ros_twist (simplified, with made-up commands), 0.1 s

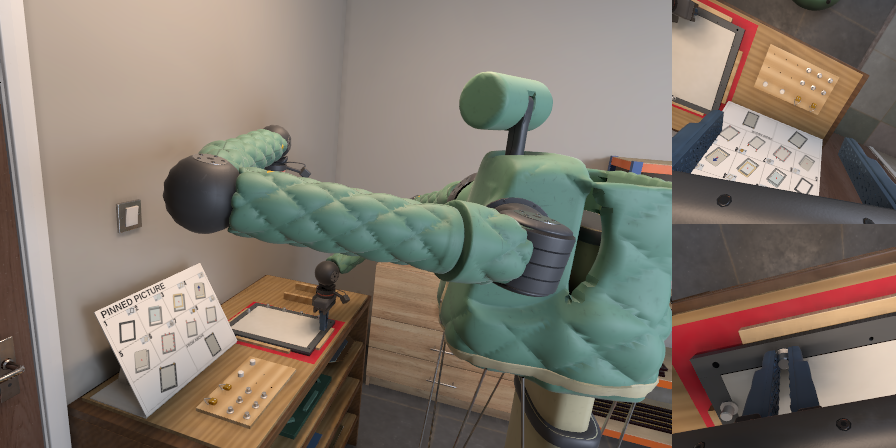R 522 -418 42, 0 0 -100, 19 98 0, 10. L 634 -97 510, 0 0 -100, 0 100 0, 110. Base. Camera 317 983 794, 13 -96 -25, -99 -15 6

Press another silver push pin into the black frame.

right_twist: {linear: {x: 0.002, y: 0.004, z: 0.004}, angular: {x: 0.00, y: 0.00, z: 0.00}}
right_gripper: {position: 0.025}
left_twist: {linear: {x: 0.000, y: 0.000, z: 0.000}, angular: {x: 0.00, y: 0.00, z: 0.00}}
left_gripper: {position: 0.110}
cmd_vel: {linear: {x: 0.000, y: 0.000}, angular: {z: 0.00}}
